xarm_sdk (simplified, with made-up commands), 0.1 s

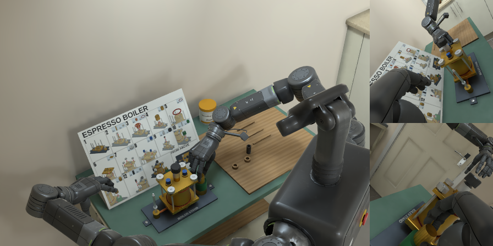R 458 -148 88, 2 40 -92, 5 91 40, 23, tips 14 27 124, 24 66 125, 6 65 125, -10 40 63, -21 39 56. L 596 194 208, -3 -28 -96, 10 95 -28, 96, tips 15 12 123, 21 -106 124, 4 -106 125, -13 -107 122, -28 -104 102. Base. Camera -147 727 1281, 45 -60 -66, -83 -56 -6
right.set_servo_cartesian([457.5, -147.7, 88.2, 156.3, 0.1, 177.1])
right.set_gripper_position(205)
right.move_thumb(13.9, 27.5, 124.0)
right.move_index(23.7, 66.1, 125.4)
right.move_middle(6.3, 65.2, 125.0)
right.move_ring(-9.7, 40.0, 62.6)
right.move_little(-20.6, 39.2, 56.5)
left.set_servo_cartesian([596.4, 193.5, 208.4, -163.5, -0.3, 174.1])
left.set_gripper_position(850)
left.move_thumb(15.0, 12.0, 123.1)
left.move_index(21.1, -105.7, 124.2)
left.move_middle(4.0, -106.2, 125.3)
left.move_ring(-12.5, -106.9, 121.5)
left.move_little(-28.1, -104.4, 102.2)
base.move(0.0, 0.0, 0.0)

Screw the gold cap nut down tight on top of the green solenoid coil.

right.set_servo_cartesian([455.7, -147.6, 89.2, 155.8, 0.1, 155.1])
right.set_gripper_position(70)
right.move_thumb(17.1, 43.5, 119.1)
right.move_index(22.9, 56.2, 122.5)
right.move_middle(5.5, 58.1, 122.0)
right.move_ring(-9.7, 40.0, 60.3)
right.move_little(-20.0, 40.2, 54.3)
left.set_servo_cartesian([596.0, 193.3, 208.7, -163.6, -0.3, 174.1])
